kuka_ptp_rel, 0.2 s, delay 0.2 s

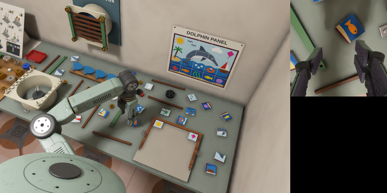R joints -72 104 77 106 75 100 -14, 671 143 71, 0 4 -100, -39 -92 -4, 54. Torso joints 592. Base. Camera 49 -200 1040, 60 25 -76, 42 -91 4

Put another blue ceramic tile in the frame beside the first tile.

PTP_REL {A1 -5.78, A2 -0.48, A3 -0.07, A4 -1.78, A5 0.49, A6 0.47, A7 16.43}
SET_torso({t1 -0.8})
